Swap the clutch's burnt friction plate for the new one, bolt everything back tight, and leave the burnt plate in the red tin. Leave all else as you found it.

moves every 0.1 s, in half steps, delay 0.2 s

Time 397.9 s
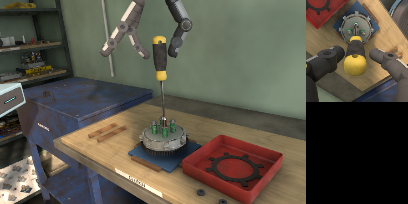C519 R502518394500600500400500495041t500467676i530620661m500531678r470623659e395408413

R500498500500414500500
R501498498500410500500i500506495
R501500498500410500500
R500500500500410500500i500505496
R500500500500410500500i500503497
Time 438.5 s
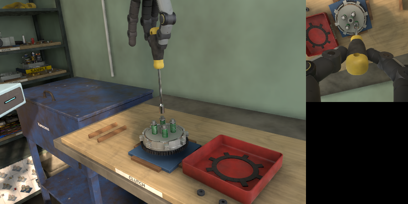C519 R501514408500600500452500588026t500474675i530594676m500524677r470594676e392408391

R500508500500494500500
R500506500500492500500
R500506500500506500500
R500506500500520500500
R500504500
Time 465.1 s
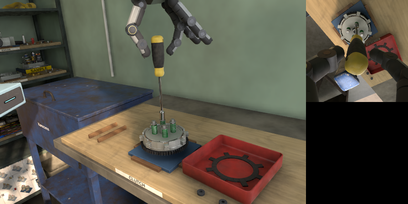C519 R501518407500600500592500539041t500467676i530619662m500531678r470622659e394407400

R500500500498410501500
R500500500500410500500
R498500501500410500500
R500500500500410500500e503504474
R500500500501410502500
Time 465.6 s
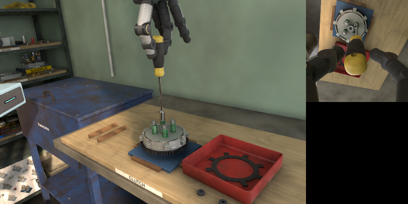C519 R501518407500600500535500594041t500467676i530619662m500531678r470622659e394407396

R499500498501410502500
R499500498500410500500
R499500502500410500500
R498500501500410500500
R499500498500410500500t500503500m500498500r500503498
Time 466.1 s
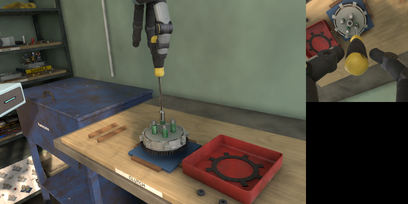C519 R501518407500600500455500589041t500467676i530619662m500531678r470622659e394408390

R499500498500410500500t500505500m500494500
R500500500500412500500t500505500m500491500
R500500500500440500500t500505500m500495500
R500500500500474500500t500505500m500495500
Rt500505500
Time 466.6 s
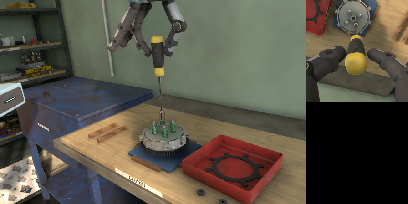C519 R501518407500600500405500530031t500471676i530619662m500525678r470624657e395409384

Rt500503499i500505495m500493498r500499501
R499500498500504500500t500508497i500502498m500485495r500494505
R499500498500530500500t500513495i500498502m500477491r500493506
R500500500500564500500i500495504r500492506
R501498502500586500500t500514495i500494504m500478491r500492506
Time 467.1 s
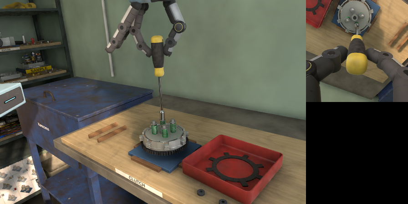C519 R501518407500600500404500528025t500474676i530618663m500522678r470622659e395409385

R500498500500592500500i500494504r500492506
R500500500500590500500i500494504r500492505
R498500501500590500500t500514495i500492505r500492505
R500498500500590500500m500478492r500492505
R499498498500590500500i500495503r500492505
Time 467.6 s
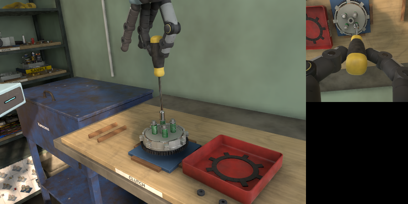C519 R501518407500600500450500587024t500474675i530609669m500522678r470609668e394408391

R500498500500590500500i500496502r500492505
R500498500500590500500r500492504
R500500500500590500500
R501500498500590500500i500497501
R500498500498590501500i500497501r500498501
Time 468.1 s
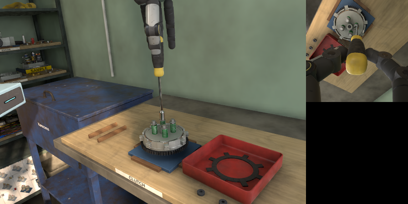C519 R501518407500600501529500596024t500474675i530601674m500522678r470598675e394407396

R500498500498592501500
R500498500500592500500i500496502
R499498498500590500500
R499498498500590500500
R500498500500590500500
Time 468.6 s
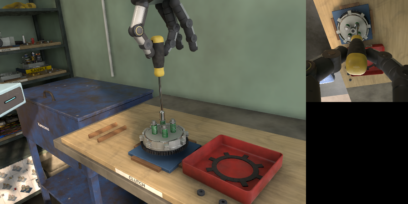C519 R501518407500600501590500544024t500474675i530597676m500522678r470595676e394407401

R498498501500590500500
R499500498498590501500
R499498498500590500500
R500498500500590500500
R498498499500590500500
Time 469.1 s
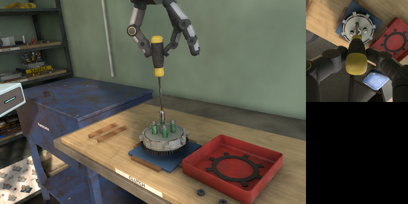C519 R501518407500600500593500464024t500474675i530595677m500522678r470595676e394407405

R498498501500590500500
R498498501500590500500
R500498500500590500500
R500498500500590500500
R498498501500592500500
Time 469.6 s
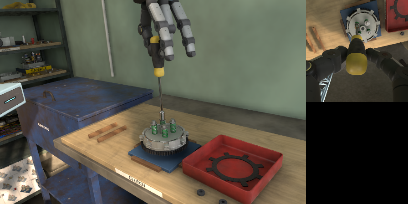C519 R501518407500600500538500407024t500474675i530595677m500522678r470595676e393407409

R498498501500592500500
R500498500500590500500e498502509
R500498500500590500500
R498498499500590500500
R498498501500590500500
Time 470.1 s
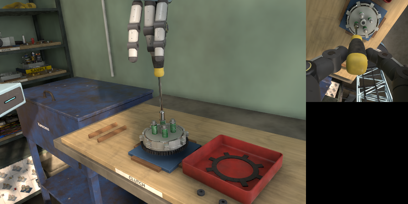C519 R501518407500600500458500409024t500474675i530595677m500522678r470595676e394407413

R500498500500590500500
R500498500499590498500
R500498500499588498500t500512496m500481493
R498498501500562500500t500505499m500492498
Rt500499500m500500501
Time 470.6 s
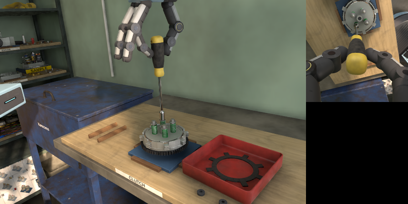C519 R501518407500600500405500468024t500474675i530595677m500522678r470595676e393407418

R500500500500504500500m500501500
R500500500
Rt500500499m500501499
Rt500498499m500502499
Rt500494500i500507497m500507500r500507497
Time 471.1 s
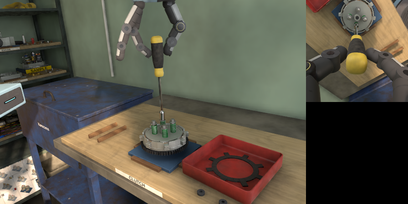C519 R501518407500600500401500487028t500472676i530595677m500524678r470595676e394407418

Rt500493500i500517491m500507500r500517491
Rt500495500i500521487m500505500r500518489
Rt500498500i500518487r500515490
Ri500511491r500512491
Ri500509493r500511491
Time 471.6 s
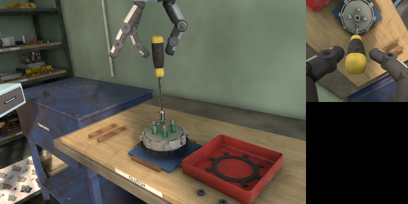C519 R501518407500600500401500487041t500466675i530615665m500531678r470613666e394407418

Ri500506495r500508493
Ri500504497
hold
Ri500503497r500501499
Ri500502498
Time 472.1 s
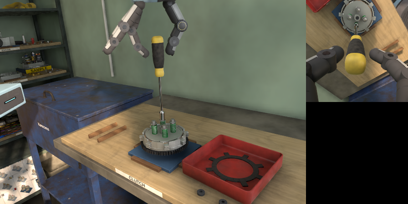C519 R501518407500600500401500487041t500466675i530623659m500531678r470624657e394407418

R500500500500498500500
R500500500500472500500i500503497
R500500500500436500500i500503497
R499498498500414500500
R500498500500410500500
R502500499500410500500
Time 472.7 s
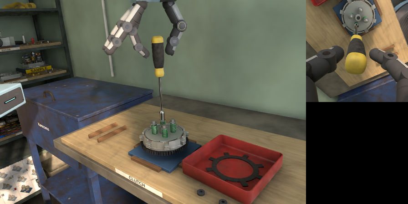C519 R501518407500600500409500459041t500466675i530623659m500531678r470624657e393407416

R502500499500410500500
R502500499500410500500
R500498500500410500500
R500500500500410500500
R500500500500412500500
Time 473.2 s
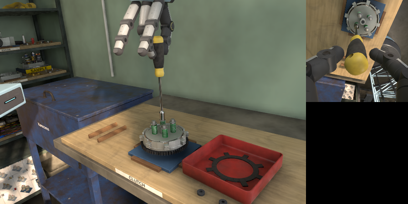C519 R501518407500600500468500405041t500466675i530622659m500531678r470624657e394407412

R500500500500412500500
R500500500500410500500
R500500500501410502500
R500500500501410502500
R500500500500410500500
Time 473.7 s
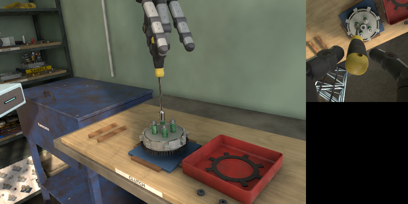C519 R501518407500600500547500412041t500466675i530622659m500531678r470624657e394407408

R500500500500410500500
R500498500500410500500
R500500500500410500500
R501500502500410500500
R500500500500410500500
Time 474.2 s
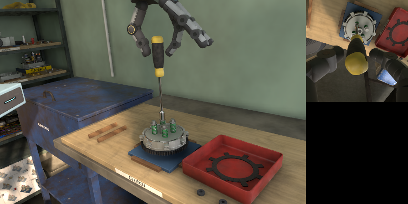C519 R501518407500600500597500474041t500466675i530622659m500531678r470624657e394407404

R500500500500412500500
R500500500500412500500
R498500501500410500500
R500500500501410502500
R500500500501410502500
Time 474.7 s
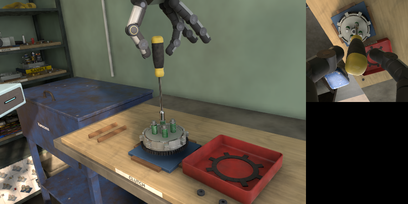C519 R501518407500600500585500552041t500466675i530622659m500531678r470624657e394407400

R500500500500410500500
R498500501500410500500t500502500i500502498m500497500e501502475
R498500501500410500500t500506500m500494500
R499500498500416500500t500509500m500490500
R500500500500448500500t500505500i500503497m500495500
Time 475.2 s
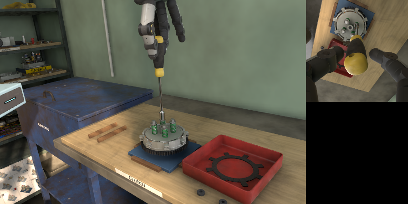C519 R501518408500600500520500598039t500467675i530622660m500530678r470624657e394408394

R500500500500480500500t500504500m500495500
Rt500502499i500503497m500495498r500499501
R500500500t500507498i500500499m500487496r500496504
R500500500500508500500t500514495i500497502m500477491r500494505
R500500500500538500500t500523491i500496504m500465483r500492506
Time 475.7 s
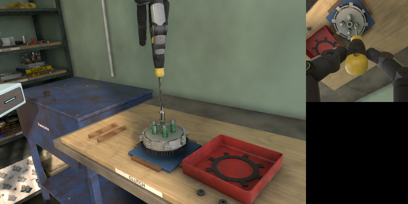C519 R501518407500600500488500599028t500472676i530621661m500524678r470624657e394408392

R500500500500572500500t500529487i500496503m500458477r500492506
R500498500500588500500t500529487i500496503m500458477r500492506
R500498500500592500500t500530487i500494504m500457476r500492505
R499498498500592500500i500494504r500492505
R499498498500590500500i500496502r500492505
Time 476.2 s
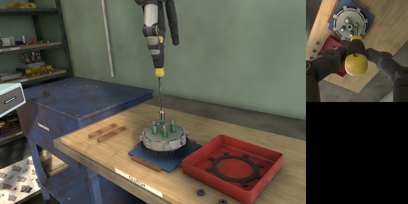C519 R501519408500600500538500593025t500474675i530613667m500522677r470613666e394408396

R500498500500590500500i500496502r500492505
R500498500500588500500i500495503r500492504
R498498501500588500500i500494504r500491504
R498498499500588500500
R499498498500588500500
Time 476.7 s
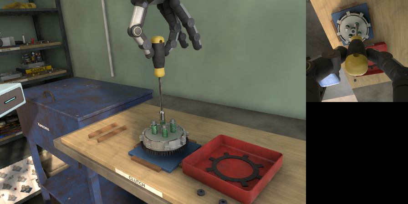C519 R501519407500600500593500536025t500474675i530604672m500522677r470600673e394407401

R499498498500588500500i500501499r500498502
R499498498500588500500
R498498501500590500500
R498498501500590500500i500498501
R500498500500588500500
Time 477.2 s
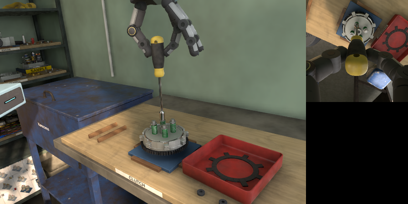C519 R501519407500600500591500458025t500474675i530602673m500522677r470595676e393407405

R499498498500588500500
R500498500500588500500
R498498501500588500500
R498498501500588500500
R498498501500588500500
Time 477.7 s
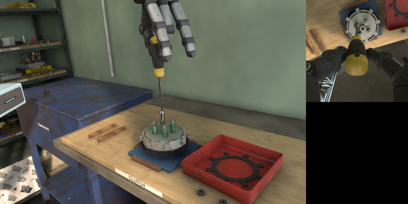C519 R501519407500600500533500406025t500474675i530600674m500522677r470595677e393407410

R500498500500588500500
R500498500500588500500
R499498498500590500500
R498498499500590500500
R498498501500590500500
